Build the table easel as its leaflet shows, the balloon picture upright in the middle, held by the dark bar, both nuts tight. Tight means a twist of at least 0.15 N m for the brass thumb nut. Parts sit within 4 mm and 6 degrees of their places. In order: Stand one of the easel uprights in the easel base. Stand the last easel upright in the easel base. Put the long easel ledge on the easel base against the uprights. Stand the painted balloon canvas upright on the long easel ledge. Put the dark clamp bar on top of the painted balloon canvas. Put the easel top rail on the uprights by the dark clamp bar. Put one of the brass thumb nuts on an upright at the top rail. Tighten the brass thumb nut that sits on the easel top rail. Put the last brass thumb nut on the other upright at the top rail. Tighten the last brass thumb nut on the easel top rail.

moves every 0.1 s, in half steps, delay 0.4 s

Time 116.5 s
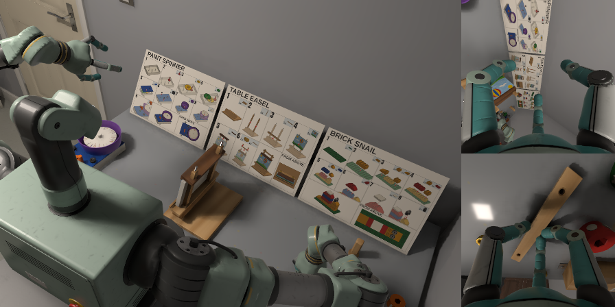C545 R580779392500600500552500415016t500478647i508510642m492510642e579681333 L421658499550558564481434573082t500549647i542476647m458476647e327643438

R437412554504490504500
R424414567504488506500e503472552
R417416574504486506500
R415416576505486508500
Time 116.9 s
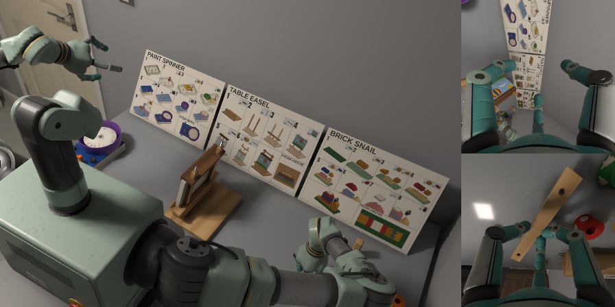C545 R577767394499600501553501415016t500478647i507510642m492510642e581675331 L421658499550558564481434573082t500549647i542476647m458476647e327643438

R413416576505486508500
R413416574505486508500
R415416574506486506500
R415416574506486506500
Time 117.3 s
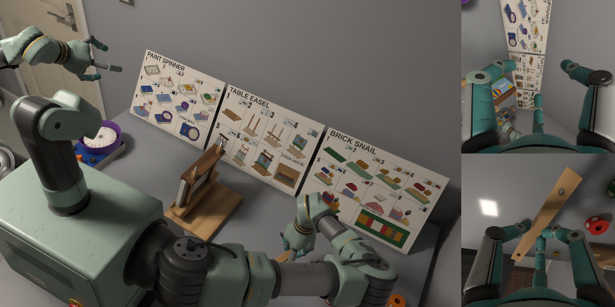C545 R564753406496600503559505420016t500478647i507510642m492510642e581671340 L421658499550558564481434573082t500549647i542476647m458476647e327643438

R415418574506486506500
R415418574507484508500
R415418574507484508500
R415416574507486508500
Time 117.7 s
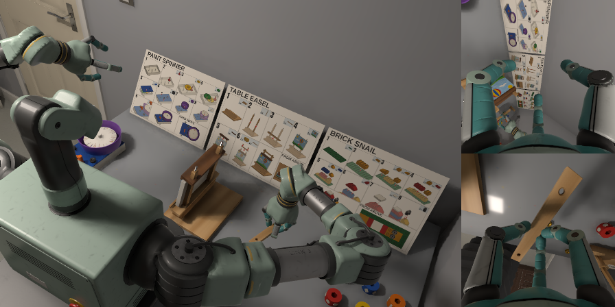C545 R550740419492600506565510425016t500478647i507510642m492510642e579667351 L421658499550558564481434573082t500549647i542476647m458476647e327643438

R415416574506486506500
R415418574506486506500
R415418574506486506500
R415416574508486505500
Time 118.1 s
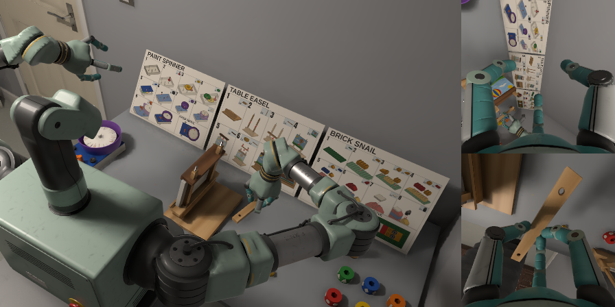C545 R535726432488599508571515431016t500478647i507510642m492510642e575662365 L420658499550558564481434573082t500549647i542476647m458476647e327643438

R415416572508486505500
R415416572508486505500
R420432567508488505500
R430460559506490506500
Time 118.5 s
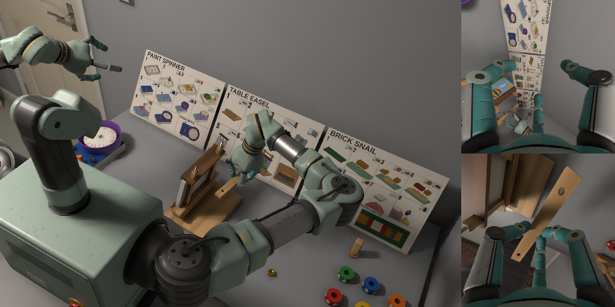C545 R521713445484598511576519438016t500478647i507510642m492510642e568656379 L420658499550558564481434573082t500549647i542476647m458476647e327643438

R449492541504492504500
R470514524 L502496496
R487522509
hold
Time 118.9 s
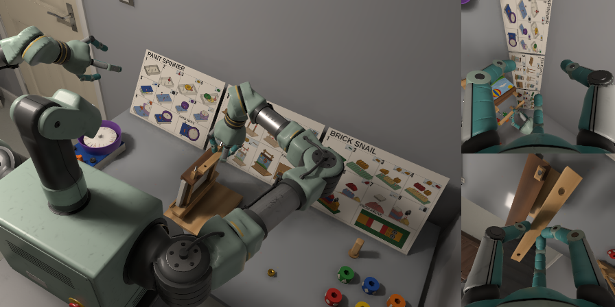C545 R507702457480597513580524445016t500478647i507510642m492510642e559650391 L420658499550558564481435573082t500549647i542476647m458476647e327643438

R500506496
hold
hold
hold
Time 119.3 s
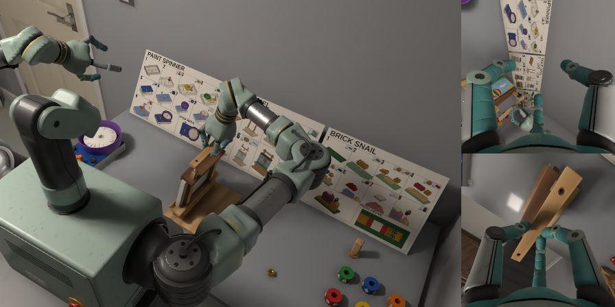C545 R503704461479597514581525446016t500478647i507510642m492510642e555652395 L420658499550558564481435573082t500549647i542476647m458476647e327643438

hold
hold
R504496496
hold
hold
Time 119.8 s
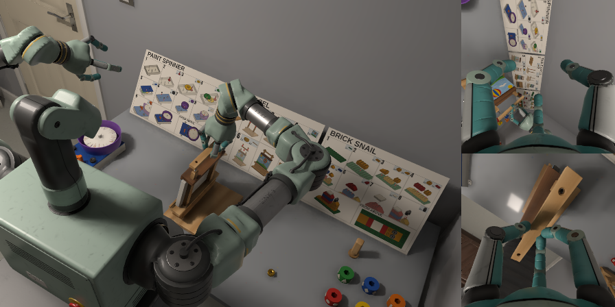C545 R502705461479597514581525446016t500478647i507510642m492510642e555652395 L420658499550558564481435573082t500549647i542476647m458476647e327643438

hold
hold
R502500496502500502500
R504504496504500506500
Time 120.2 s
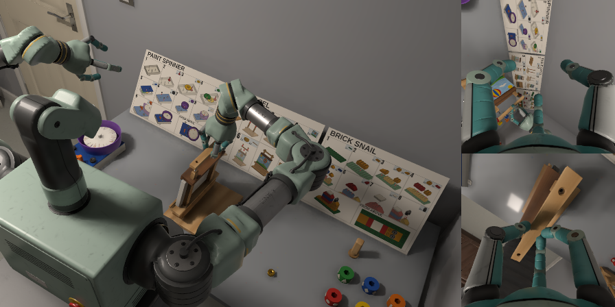C545 R503704460479597514581525446016t500478647i507510642m492510642e555652394 L420658499550558564481434573082t500549647i542476647m458476647e327643438

R504508494507500508500
R504510496505500508500
R502512496
R500514498
R498512498
R496512498
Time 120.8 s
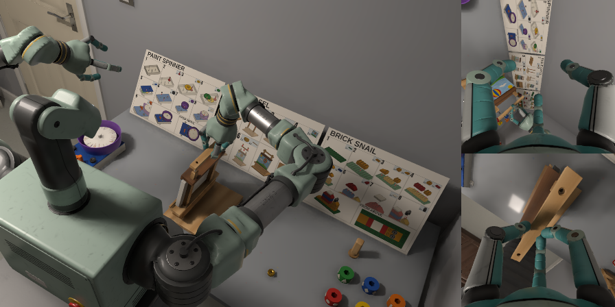C545 R503705460476596516580528447016t500478647i507510642m492510642e557654392 L420658499550558564481435573082t500549647i542476647m458476647e327643438

R496512498
R498514498
R500512498
R500512498
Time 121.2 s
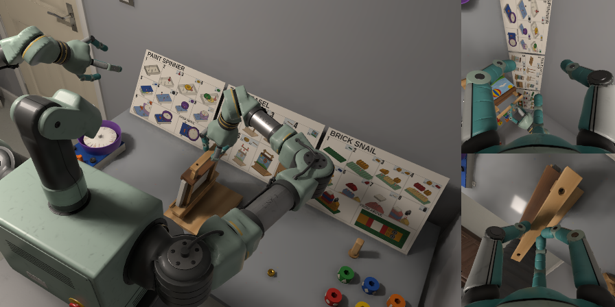C545 R503708461475595516579530447016t500478647i507510642m493510642e557656392 L420658499550558564481434573082t500549647i542476647m458476647e327643438

R498512498
R498512498
R498512498
R498512498
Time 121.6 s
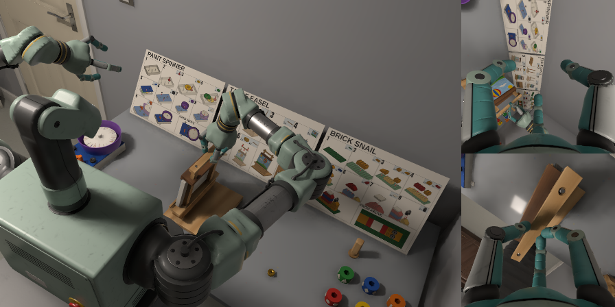C545 R502711461475595516580530447016t500478647i507510642m493510642e557658393 L420658499550558564481435573082t500549647i542476647m458476647e327643438

R498510498
R498510498
R502498498500500500500
hold
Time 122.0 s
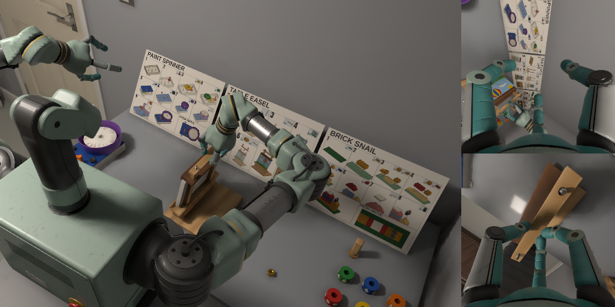C545 R502713461475595516580530447016t500478647i507510641m493510642e557659393 L420658499550558564481434573082t500549647i542476647m458476647e327643438

hold
R500498496
hold
hold
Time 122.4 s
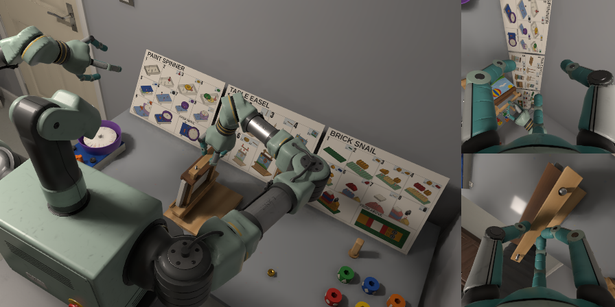C545 R502713461475595517579530447015t500478647i507510641m493510641e556659393 L420658499550558564481434573082t500549647i542476647m458476647e327643438

hold
Rt500515493i495494497m505494497
Rt500507496i503498501m497498501
Rt500494499i515505504m485505504
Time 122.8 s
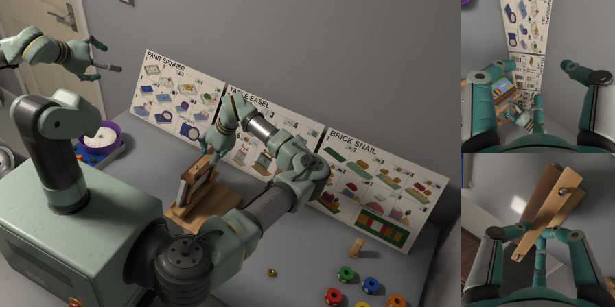C545 R502713461475595517580530447015t500478647i507511641m493510641e557659393 L420658499550558564481435573082t500549647i542476647m458476647e327643438

Rt500487500i522509505m479509505
Rt500486500i522509504m478509504
Rt500491501i514504502m486504502
Ri506500501m494500501
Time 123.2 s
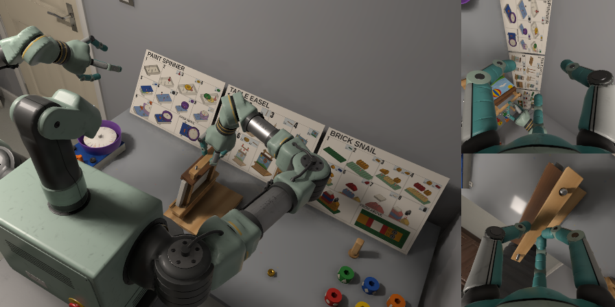C545 R502713461475595517580530447019t500477646i509512642m490512642e557659393 L420658499550558564481434573082t500549647i542476647m458476647e327643438

Rt500500501
Rt500501500m500499500
hold
hold
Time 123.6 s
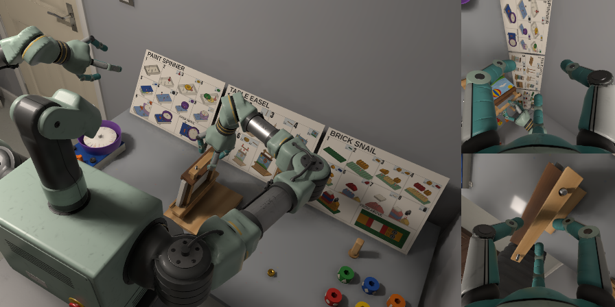C545 R502713461475595517580530447055t500464647i530518646m470518647e557659393 L420658499550558564481435573082t500549647i542476647m458476647e327643438

hold
R502492496
R504476494
R511460487
R524454472500500498500
R541468453498500496500
R556506432496500494500
R567542417493500492500
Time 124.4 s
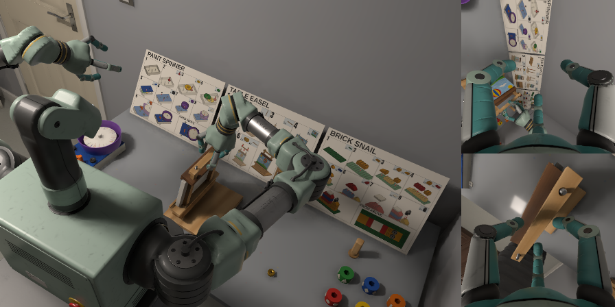C545 R502711461475595517579530447054t500465647i531518647m470518647e557657393 L420658499550558564481435573082t500549647i542476647m458476647e327643438

R572570409491500491500
R574578407491500489500
R572580407491500489500
R572580407493500488500
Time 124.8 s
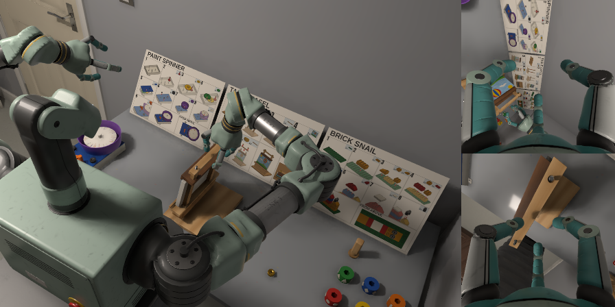C545 R509708454477596516580527447054t500465647i531518647m470518647e564655385 L420658499551558564481435573082t500549647i542476647m458476647e327643438

R572580407493500488500
R572580407493500488500
R572578407491500489500
R572578407491500491500
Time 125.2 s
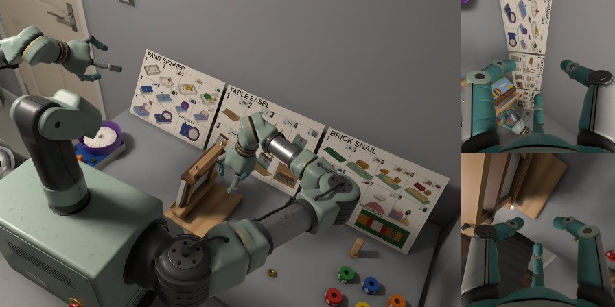C545 R520720440483598512581521446054t500465647i531518647m470518647e570659376 L420658499550558564481434573082t500549647i542476647m458476647e327643438

R572580407491500491500
R572580407493500488500
R572580407493500488500
R568580411493500488500
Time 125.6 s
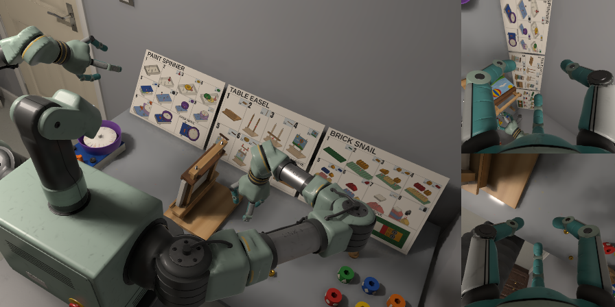C545 R534735423490599507583512445054t500465647i531518647m470518647e577665359 L420658499550558564481435573082t500549647i542476647m458476647e327643438

R559584424493500490500
R546586441
R528578462498500496500
R513560481
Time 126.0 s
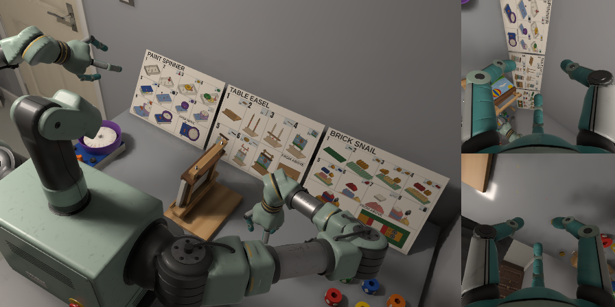C545 R546749408496600503583505445054t500465647i531518647m470518647e580669346 L420658499550558564481434573082t500549647i542476647m458476647e327643438

R502534494
hold
hold
hold
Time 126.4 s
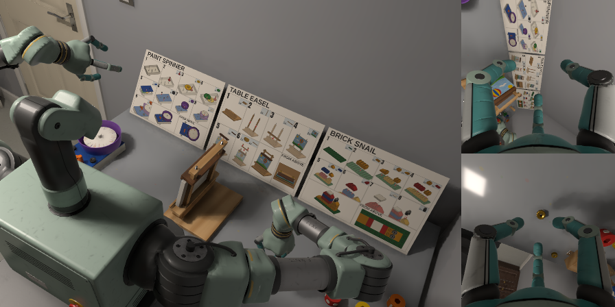C545 R554763399499600500583501445054t500465647i531518647m470518647e580674341 L420658499550558564481434573082t500549647i542476647m458476647e327643438

hold
hold
hold
R500498500
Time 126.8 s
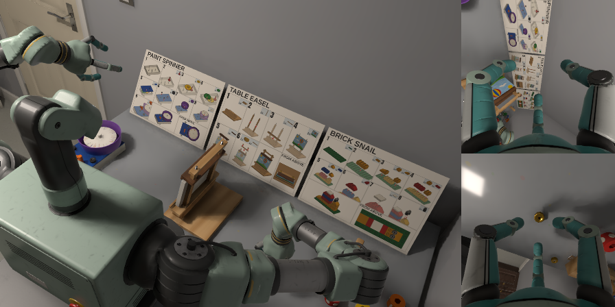C545 R554766399499600500583500445054t500465647i531518647m470518647e580675341 L420658499550558564481434573082t500549647i542476647m458476647e327643438

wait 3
R502522498t500502500i498499500m501499500
R504544500500500498500i497498499m503498499
R504558498t500507498i491494497m509495497
R502554498t500502500i498499500m502499500
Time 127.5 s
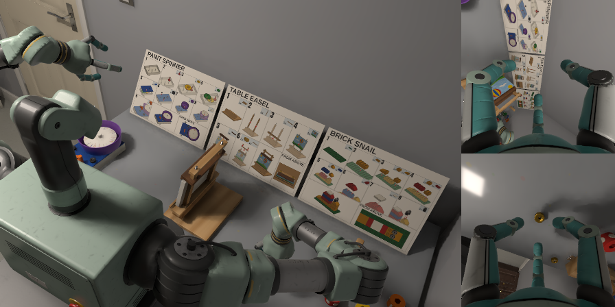C545 R554766399499600500583501445054t500465647i531518647m470518647e580675341 L420658499550558564481434573082t500549647i542476647m458476647e327643438

R502546498t500507498i492495498m508496498
R500538498t500498501i502501502m498501502
R500524498t500499501i502501501m498501501
hold
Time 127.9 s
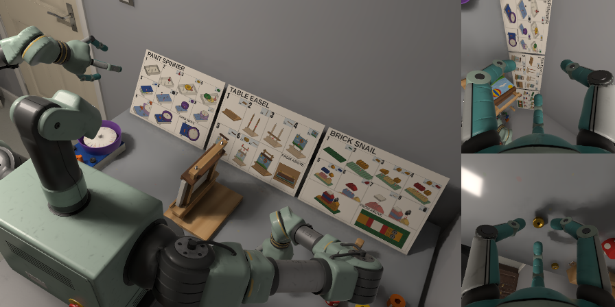C545 R554774399500600500583500445042t500470646i525514645m475514645e578680343 L420658499550558564481434573082t500549647i542476647m458476647e327643438

R500502498
hold
hold
hold
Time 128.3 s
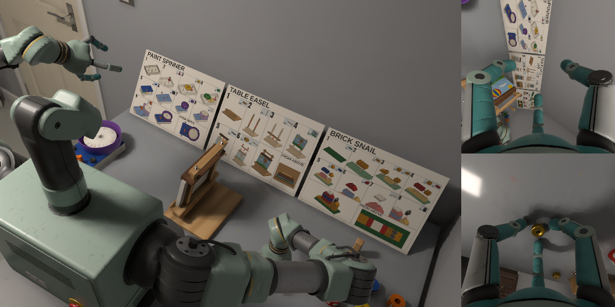C545 R554779399500600500583500445044t500469647i526515646m474515646e577683344 L420658499550558564481434573082t500549647i542476647m458476647e327643438

Rt500504500i497498500m503498500
Rt500512500i490494500m510494500
Rt500512500
Rt500513500i490494500m510494500
Rt500511500i490494500m510494500
Rt500504498i494497498m505497498
Rt500507495i489494493m510494493
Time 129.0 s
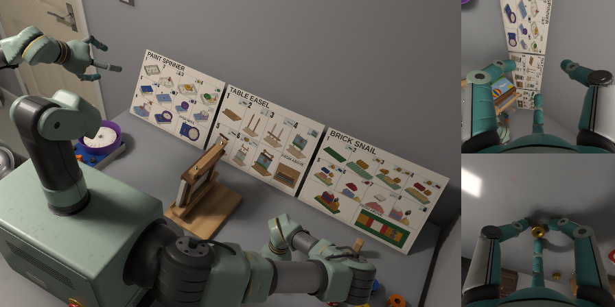C545 R554779399500600500583500445029t500478647i520511647m480512647e577683344 L420658499550558564481434573082t500549647i542476647m458476647e327643438

Rt500511492i484491489m516491489
Ri485492491m515492491
Rt500511495m514493492
R500494498t500510495i486493492
